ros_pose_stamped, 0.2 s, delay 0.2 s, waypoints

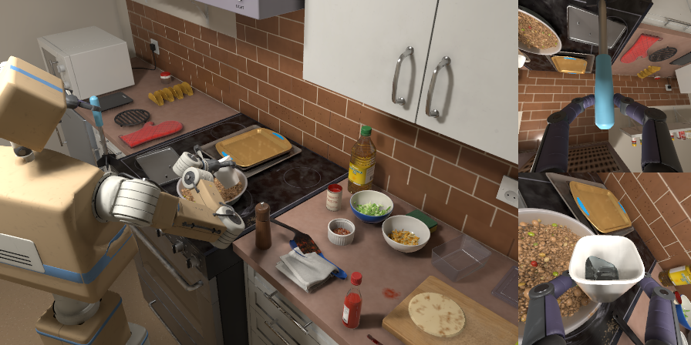R 576 -249 1056, 81 -16 -57, 20 -83 52, 62, tips 0 -39 146, 0 40 146. L 518 201 1280, 79 -25 -57, 30 95 0, 22, tips 0 19 145, 0 -19 146. Base. Camera -653 -816 1946, 78 27 -56, 31 -95 -3
right_pose: {position: {x: 0.5757, y: -0.2489, z: 1.0555}, orientation: {x: 0.859, y: 0.212, z: 0.421, w: 0.199}}
right_gripper: {position: 0.0620}
right_thumb: {thumb_x: 0.0000, thumb_y: -0.0390, thumb_z: 0.1457}
right_index: {index_x: 0.0000, index_y: 0.0396, index_z: 0.1465}
left_pose: {position: {x: 0.5176, y: 0.2009, z: 1.2795}, orientation: {x: 0.136, y: 0.875, z: -0.071, w: 0.460}}
left_gripper: {position: 0.0220}
left_thumb: {thumb_x: 0.0000, thumb_y: 0.0191, thumb_z: 0.1448}
left_index: {index_x: 0.0000, index_y: -0.0195, index_z: 0.1457}
base: {forward: 0.0000, left: 0.0000, turn_left: 0.000}

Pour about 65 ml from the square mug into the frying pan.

right_pose: {position: {x: 0.5763, y: -0.2477, z: 1.0526}, orientation: {x: 0.850, y: 0.241, z: 0.395, w: 0.252}}
right_gripper: {position: 0.0476}
right_thumb: {thumb_x: 0.0000, thumb_y: -0.0039, thumb_z: 0.1346}
right_index: {index_x: 0.0000, index_y: -0.0108, index_z: 0.1261}
left_pose: {position: {x: 0.5176, y: 0.2009, z: 1.2797}, orientation: {x: 0.139, y: 0.874, z: -0.073, w: 0.460}}
left_gripper: {position: 0.0073}
left_thumb: {thumb_x: 0.0000, thumb_y: -0.0102, thumb_z: 0.1288}
left_index: {index_x: 0.0000, index_y: 0.0244, index_z: 0.1177}
base: {forward: -0.0001, left: -0.0002, turn_left: 0.000}
